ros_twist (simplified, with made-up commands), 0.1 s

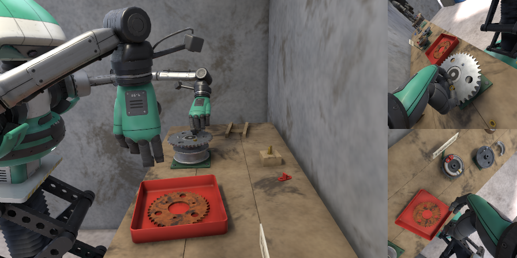R 450 -311 1059, 0 65 -76, -1 -76 -65, 39, tips 16 19 124, 24 74 125, 6 73 125, -10 40 66, -22 39 60. L 570 141 909, 0 2 -100, 33 94 2, 6, tips 17 -32 106, 18 -60 109, 6 -45 63, -10 -43 56, -22 -42 51. Base. Camera 496 -802 1249, 6 95 -32, 99 -9 -7

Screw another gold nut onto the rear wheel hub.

right_twist: {linear: {x: 0.000, y: 0.000, z: 0.000}, angular: {x: 0.00, y: 0.00, z: 0.00}}
right_gripper: {position: 0.039}
right_thumb: {thumb_x: 0.000, thumb_y: 0.000, thumb_z: 0.000}
right_index: {index_x: 0.000, index_y: 0.000, index_z: 0.000}
right_middle: {middle_x: 0.000, middle_y: 0.000, middle_z: 0.000}
right_ring: {ring_x: 0.000, ring_y: 0.000, ring_z: 0.000}
right_little: {little_x: 0.000, little_y: 0.000, little_z: 0.000}
left_twist: {linear: {x: -0.003, y: -0.001, z: 0.005}, angular: {x: 0.02, y: 0.04, z: 2.04}}
left_gripper: {position: 0.013}
left_thumb: {thumb_x: 0.000, thumb_y: 0.011, thumb_z: -0.007}
left_index: {index_x: -0.002, index_y: -0.039, index_z: -0.010}
left_middle: {middle_x: 0.000, middle_y: 0.011, middle_z: 0.050}
left_ring: {ring_x: 0.002, ring_y: 0.023, ring_z: 0.042}
left_little: {little_x: 0.003, little_y: 0.011, little_z: 0.014}
cmd_vel: {linear: {x: 0.000, y: 0.000}, angular: {z: 0.00}}
